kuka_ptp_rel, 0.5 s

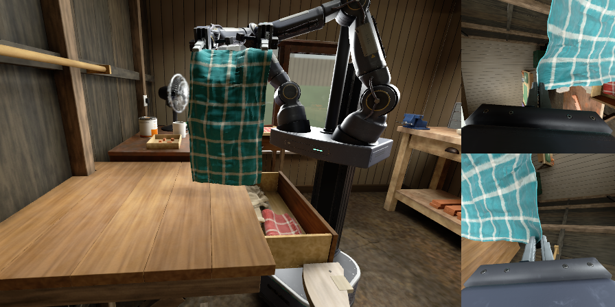R joints 39 21 45 91 -150 -31 15, 600 -168 1264, 66 64 -38, 28 27 92, 10. L joints -78 44 -30 83 122 -87 -164, 454 -17 1276, 66 64 -39, -28 -27 -92, 2. Torso joints 592. Base. Camera 987 471 1156, -62 -73 -28, -77 64 4

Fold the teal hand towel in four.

R: PTP_REL {A1 -0.96, A2 3.21, A3 -4.18, A4 -7.07, A5 -0.44, A6 -13.31, A7 -5.01}
R: GRIP(5.8)
L: PTP_REL {A1 -0.19, A2 9.38, A3 -0.02, A4 -13.29, A5 7.70, A6 -11.45, A7 0.26}
L: GRIP(0.0)
